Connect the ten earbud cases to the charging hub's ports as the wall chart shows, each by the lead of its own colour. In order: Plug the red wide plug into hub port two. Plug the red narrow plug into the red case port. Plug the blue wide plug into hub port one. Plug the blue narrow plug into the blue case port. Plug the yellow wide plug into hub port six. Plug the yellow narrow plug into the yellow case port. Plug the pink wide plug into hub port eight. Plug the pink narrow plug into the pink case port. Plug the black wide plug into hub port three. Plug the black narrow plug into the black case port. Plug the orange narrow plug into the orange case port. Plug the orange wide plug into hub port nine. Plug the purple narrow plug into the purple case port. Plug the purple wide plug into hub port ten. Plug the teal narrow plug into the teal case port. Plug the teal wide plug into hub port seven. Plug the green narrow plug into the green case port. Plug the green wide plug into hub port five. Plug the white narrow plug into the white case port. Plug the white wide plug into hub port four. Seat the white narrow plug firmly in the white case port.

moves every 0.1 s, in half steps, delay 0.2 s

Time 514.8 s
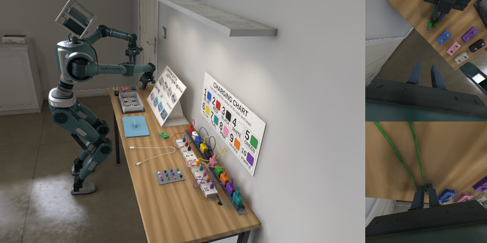C529 R434727783471593524437500422012e417661704 L409686808500600500435500424026e343630843

hold
R500502500500500500488
hold
hold
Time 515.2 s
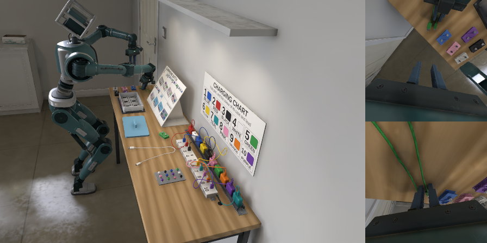C529 R434728783471593524437500422008e417661704 L409686808500600500435500424026e343630843

hold
hold
hold
R499492498
R498484497
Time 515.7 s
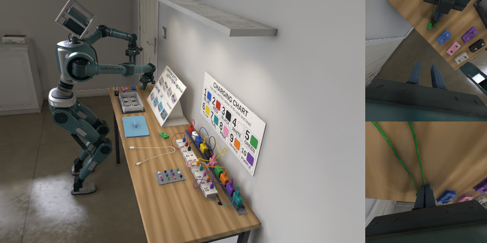C529 R434728783471593524437500422002e417661704 L409686808500600500435500424026e343630843

R496484489
R490490476
R489498465
R488502463
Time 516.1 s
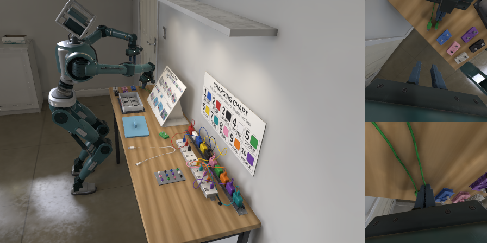C529 R433725780471593524437500422002e420659700 L409686808500600500435500424026e343630843

R491508477
R497512490
hold
R500504500
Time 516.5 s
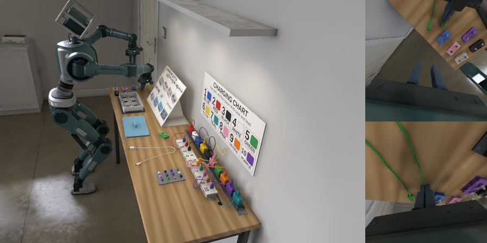C529 R431727775471593524437500422002e423659693 L409686808500600500435500424026e343630843

hold
hold
hold
R500500500500500500518
